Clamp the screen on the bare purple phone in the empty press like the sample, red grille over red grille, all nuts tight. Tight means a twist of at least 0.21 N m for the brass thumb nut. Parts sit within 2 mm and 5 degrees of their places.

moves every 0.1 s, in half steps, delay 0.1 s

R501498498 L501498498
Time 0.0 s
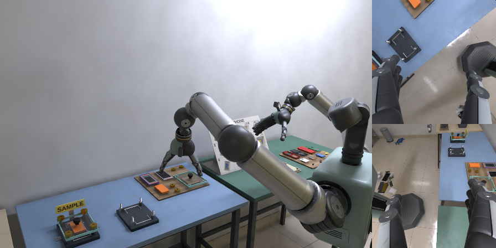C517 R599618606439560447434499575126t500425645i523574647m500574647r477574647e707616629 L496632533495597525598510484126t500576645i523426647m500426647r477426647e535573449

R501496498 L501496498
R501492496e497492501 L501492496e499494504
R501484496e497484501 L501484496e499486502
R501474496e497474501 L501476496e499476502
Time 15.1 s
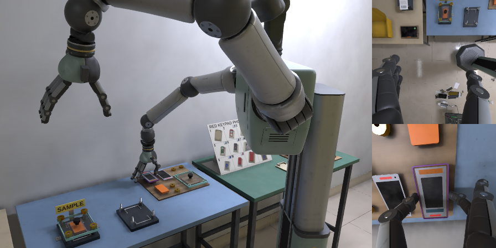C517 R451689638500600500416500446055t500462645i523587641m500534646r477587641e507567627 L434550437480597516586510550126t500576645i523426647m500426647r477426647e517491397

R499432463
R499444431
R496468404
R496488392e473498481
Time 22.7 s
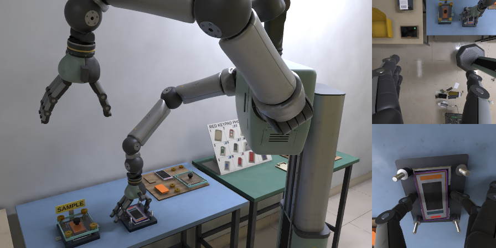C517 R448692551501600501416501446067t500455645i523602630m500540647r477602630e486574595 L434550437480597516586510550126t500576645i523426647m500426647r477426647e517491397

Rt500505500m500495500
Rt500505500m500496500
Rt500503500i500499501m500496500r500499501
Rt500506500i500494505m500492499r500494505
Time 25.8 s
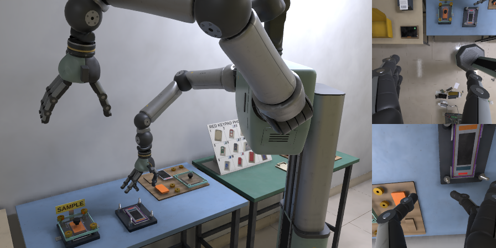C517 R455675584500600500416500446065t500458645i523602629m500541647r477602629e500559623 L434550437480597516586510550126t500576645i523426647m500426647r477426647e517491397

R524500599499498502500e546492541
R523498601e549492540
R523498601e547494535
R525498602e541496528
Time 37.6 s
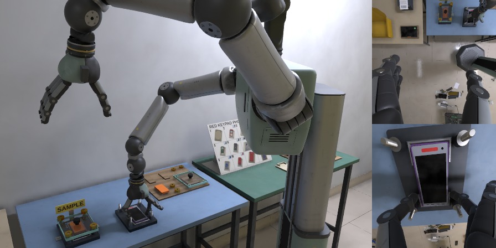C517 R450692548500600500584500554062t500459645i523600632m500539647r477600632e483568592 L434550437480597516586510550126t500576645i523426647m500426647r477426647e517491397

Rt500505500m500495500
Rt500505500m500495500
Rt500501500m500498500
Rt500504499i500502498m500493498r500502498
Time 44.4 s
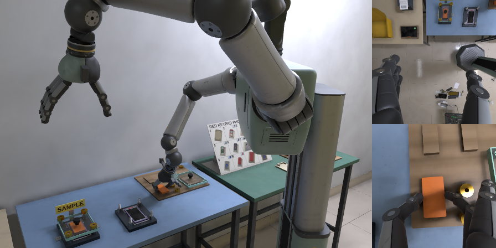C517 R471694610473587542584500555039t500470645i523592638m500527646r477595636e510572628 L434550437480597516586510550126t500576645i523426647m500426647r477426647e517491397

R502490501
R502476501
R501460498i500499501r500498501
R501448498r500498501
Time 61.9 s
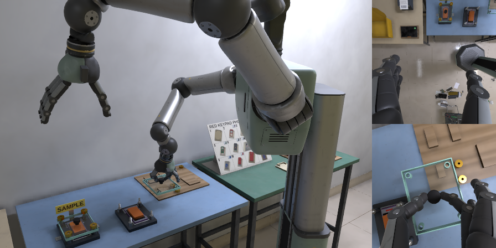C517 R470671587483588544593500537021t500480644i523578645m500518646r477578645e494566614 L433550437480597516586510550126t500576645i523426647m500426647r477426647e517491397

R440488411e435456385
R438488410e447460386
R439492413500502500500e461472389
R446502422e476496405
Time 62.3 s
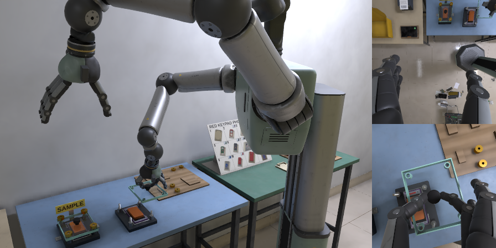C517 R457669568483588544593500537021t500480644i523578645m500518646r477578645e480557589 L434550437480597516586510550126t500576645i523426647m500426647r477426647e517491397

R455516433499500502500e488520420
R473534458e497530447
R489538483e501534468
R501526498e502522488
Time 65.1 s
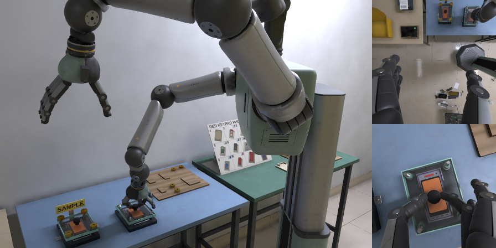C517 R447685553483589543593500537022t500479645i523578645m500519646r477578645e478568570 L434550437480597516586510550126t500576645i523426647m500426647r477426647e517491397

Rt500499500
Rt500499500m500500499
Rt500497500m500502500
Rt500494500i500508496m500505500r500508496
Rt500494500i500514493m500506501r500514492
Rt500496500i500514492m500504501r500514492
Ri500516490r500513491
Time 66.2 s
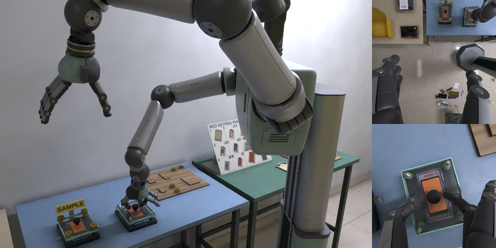C517 R447685553483589542593500537036t500472645i523599633m500526647r477598633e478568570 L434550437480597516586510550126t500576645i523426647m500426647r477426647e517491397

R503494503
R504474506r500503497
R510456512498498499500i500502498r500504497
R528454539493488495500
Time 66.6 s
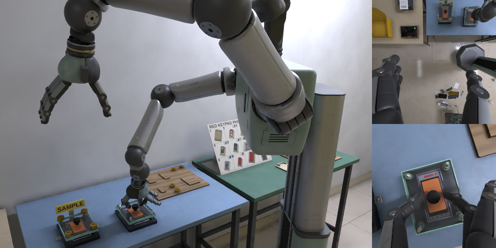C517 R447683554483589543593500537036t500472645i523599632m500526647r477600632e478566571 L434550437480597516586509550126t500576645i523426647m500426647r477426647e517491397

R549464564486476492500
R560480579482472491500i500502498r500501499e539470645
R566492581483474489500e563502655
R565498583485474490500i500505496e579512646
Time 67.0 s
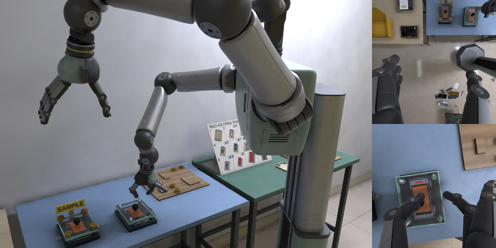C517 R455675565482593532586500550036t500472645i523598634m500526647r477603629e481557593 L434550437480597516586509550126t500576645i523426647m500426647r477426647e517491397

R562498579485474490500e586498629
R562498579485474488500e598498619
R564498580487474489500e605496606
R564500580487474489500i500502498e609496591
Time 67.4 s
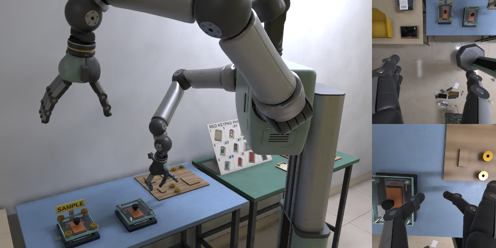C517 R468675582484597518575500566036t500472645i523601631m500526647r477603629e500558623 L434550437480597516586510550126t500576645i523426647m500426647r477426647e517491397

R562500579488474487500e606496575
R563500582489474485500
R559506576489474485500i500503498
R550526564489474485500
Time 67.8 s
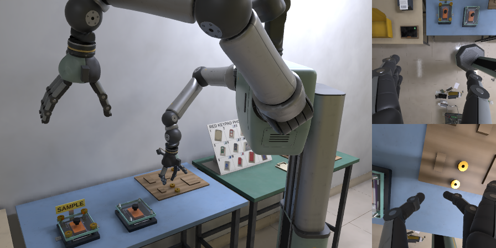C517 R482675599491599507561500579036t500472645i523600631m500526647r477603629e524556640 L434550437480597516586510550126t500576645i523426647m500426647r477426647e517491397

R539546549492476486500i500502498e525518507
R523552530497486492500
R509542510499496497500
R504524501
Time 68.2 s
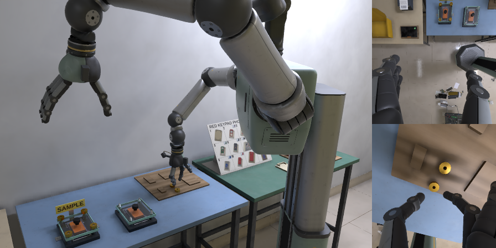C517 R490684610500600500548500588036t500472645i523603629m500526647r477603629e532559643 L434550437480597516586510550126t500576645i523426647m500426647r477426647e517491397

hold
hold
hold
hold
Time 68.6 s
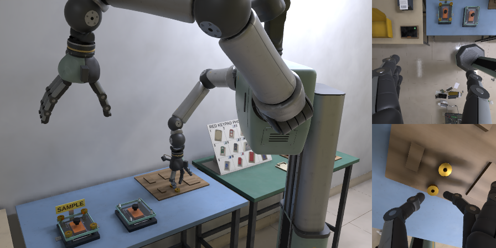C517 R490687611500600500547500588036t500472645i523603629m500526647r477603629e530560643 L434550437480597516586510550126t500576645i523426647m500426647r477426647e517491397

R501498498
R500498496
R500498496
hold
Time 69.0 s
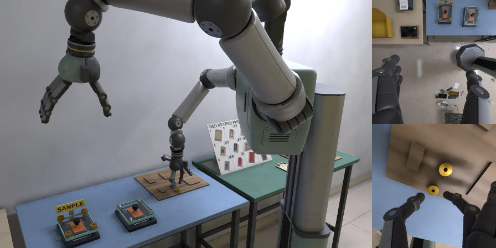C517 R490687610500600500548500588036t500472645i523603629m500526647r477603629e530560643 L434550437480597516586510550126t500576645i523426647m500426647r477426647e517491397

hold
R503512499
R503528497500498500500
R503532497
R501524498
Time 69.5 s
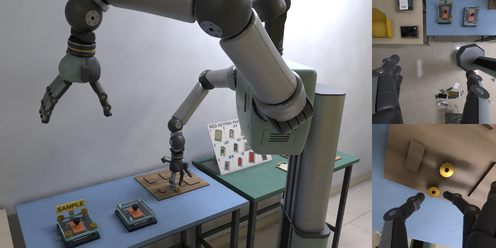C517 R490690610500600500547500588036t500472645i523603629m500526647r477603629e529561642 L434550437480597516586510550126t500576645i523426647m500426647r477426647e517491397

R503512499
hold
hold
Rt500501500m500498500
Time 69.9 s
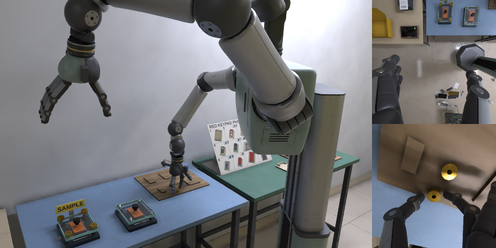C517 R490694610500600500547500588036t500472645i523603629m500526647r477603629e527563641 L434550437480597516586510550126t500576645i523426647m500426647r477426647e517491397

Rt500505500m500494500
Rt500508500m500491500
Rt500511500m500495500
Rt500505500m500495500
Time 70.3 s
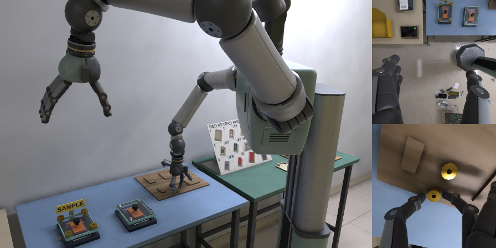C517 R490694610500600500547500588029t500475645i523603629m500522647r477603629e527563641 L434550437480597516586510550126t500576645i523426647m500426647r477426647e517491397

Rt500499500m500498499
Rt500501499i500498502m500492497r500498502
Rt500505498i500494505m500487496r500494505
Rt500509497m500486495
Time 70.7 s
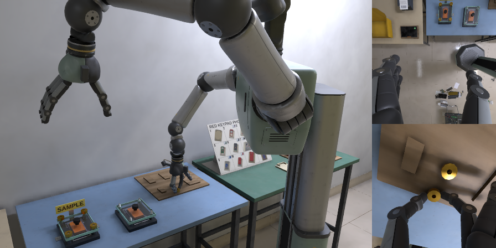C517 R490694610500600500547500588024t500478645i523603629m500519647r477603629e527563641 L434550437480597516586510550126t500576645i523426647m500426647r477426647e517491397

Ri500494505m500488496r500494505
Rt500510497i500494505r500494505
Ri500494505r500494505
Rt500509497i500493505r500493505
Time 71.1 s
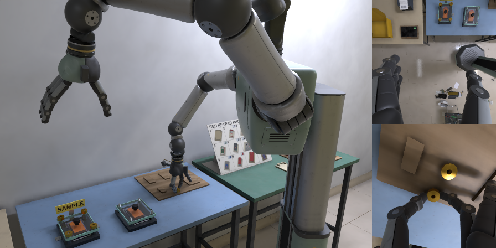C517 R490694610500600500547500588021t500479645i523596635m500517646r477596635e527563641 L434550437480597516586510550126t500576645i523426647m500426647r477426647e517491397

R501496498m500488496
R501482498
R501464498i500496502r500497502
R502446501500498500500i500496502r500496502
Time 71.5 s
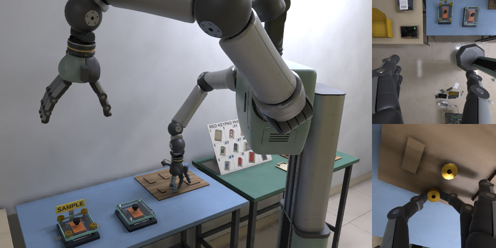C517 R490693610500600500547500588021t500479645i523589640m500518646r477589640e528563641 L434550437480597516586510550126t500576645i523426647m500426647r477426647e517491397

R497434497500492500500i500495503
R482428480500482500500i500495503
R460432459500474500500r500496502
R439456440500470500500e435490473
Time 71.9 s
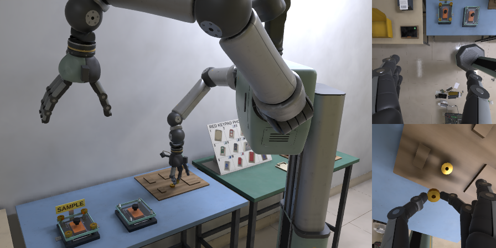C517 R488679609500600500541500591021t500479645i523584643m500518646r477585642e532557644 L434550437480597516586510550126t500576645i523426647m500426647r477426647e517491397

R425478428500470500500i500499500r500496502e409496457
R420488424501472498500
R420490422501474498500i500499500r500497501
R422488423500474500500i500498501r500497501
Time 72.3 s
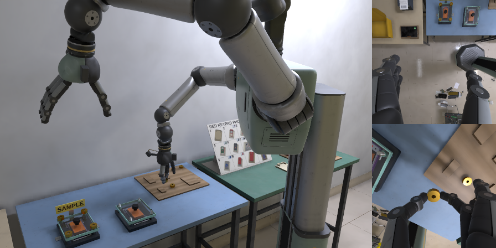C517 R473673595500600500520500598021t500479645i523581644m500518646r477581644e516556636 L434550437480597516586510550126t500576645i523426647m500426647r477426647e516491397

R425490427499472502500
R433502434499472502500i500497501r500498501
R444518444500474500500
R464534465500482500500
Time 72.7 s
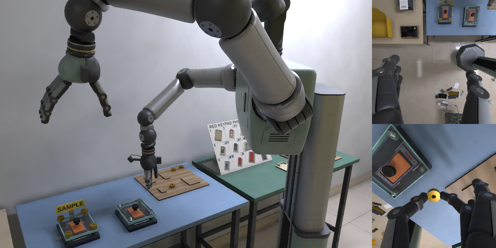C517 R457672579500600500500500600021t500479645i523579645m500518646r477578645e500558623 L434550437480597516586510550126t500576645i523426647m500426647r477426647e517491397

R485538484
R499526497499498502500
hold
hold
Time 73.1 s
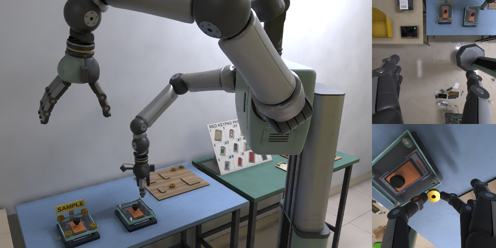C517 R452679574500600500491500600021t500479645i523578645m500518646r477577645e494562615 L433550437480597516586509550126t500576645i523426647m500426647r477426647e517491397

hold
hold
hold
R488502498
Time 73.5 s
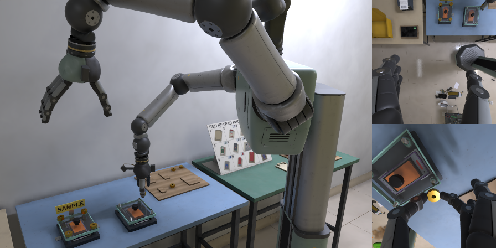C517 R452679574500600500491500600021t500479645i523578645m500518646r477577645e495562616 L434550437480597516586510550126t500576645i523426647m500426647r477426647e517491397

R477506498
R479510498
R488512498
R496514499
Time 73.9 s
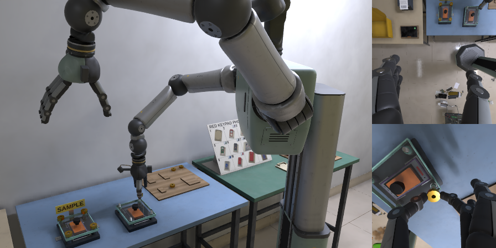C517 R448681574500600500491500600021t500479645i523578645m500518646r477577645e493563613 L434550437480597516586510550126t500576645i523426647m500426647r477426647e517491397

R502514501
R502510501
hold
hold
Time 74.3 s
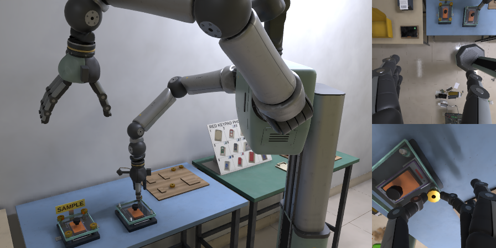C517 R448684574500600500491500600021t500479645i523578645m500518646r477577645e492565611 L434550437480597516586510550126t500576645i523426647m500426647r477426647e517491397

hold
R501498498500550500500
R501498498500600500500
R501498498501620503500
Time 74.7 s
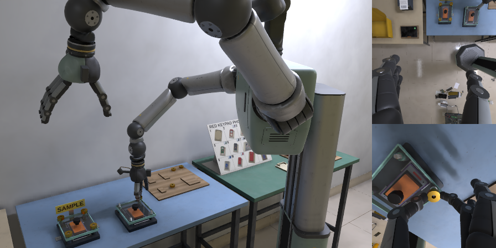C517 R448684574500600500515500599021t500479644i523578645m500518647r477577645e493566612 L434550437480597516586510550126t500576645i523426647m500426647r477426647e517491397

R500498500501622503500
R500498500500620500500e508520501
R500498500500622500500
R500498500501622503500
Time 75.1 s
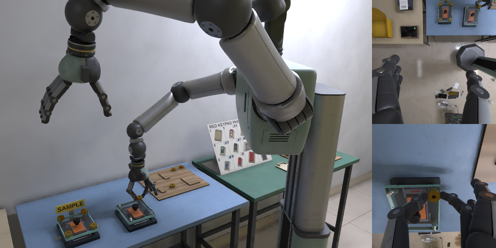C517 R448684574500600500586500551021t500480644i523578645m500518647r477577645e496571613 L434550437480597516586510550126t500576645i523426647m500426647r477426647e517491397

R500498500501622503500
R500498500499622502500
R500498500500624500500t500505498m500490497
R500498500500622500500t500502499m500496499
